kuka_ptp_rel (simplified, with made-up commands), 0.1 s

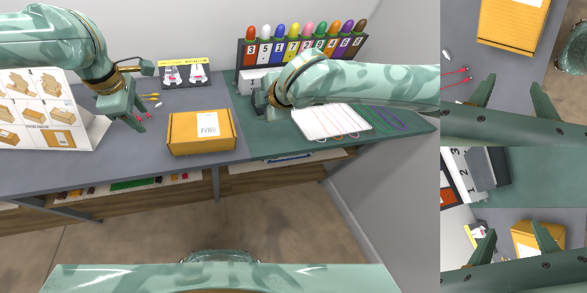R joints 103 42 -91 124 81 -94 15, 545 -123 169, 63 11 -77, -76 -13 -64, 60. L joints 126 53 -109 118 122 -90 8, 489 220 171, 18 -7 -98, -97 -15 -17, 60. Torso joints 246. Base. Head 0 54. Camera 179 0 470, 58 0 -81, 0 -100 0

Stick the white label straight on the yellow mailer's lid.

END
